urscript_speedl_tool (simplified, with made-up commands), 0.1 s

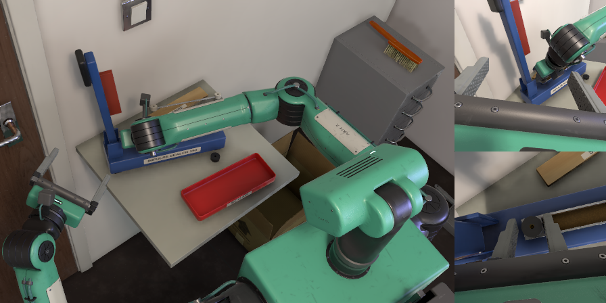R -105 1122 851, -17 80 57, 96 0 29, 36. L -202 924 606, 28 7 96, 91 30 -28, 110. Base. Camera 1216, 10 80 59, 99 -12 0

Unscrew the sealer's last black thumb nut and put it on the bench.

right: speedl(in_tool([0.001, 0.004, 0.000, 0.00, 0.00, 0.00]), a=5)
right: rq_move(172)
left: speedl(in_tool([0.003, 0.003, 0.006, 0.00, 0.00, 0.00]), a=5)
left: rq_move(0)
set_base([0.000, 0.000, 0.00])
